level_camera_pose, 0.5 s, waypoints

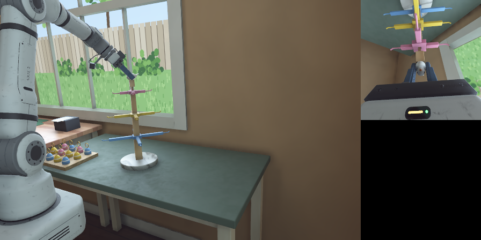R -223 73 1147, 61 77 18, -29 0 96, 24. Camera 487, -1 24 97, 100 5 0
R444518537561577518471500596024

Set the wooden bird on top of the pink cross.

R444521537561577518471500596017
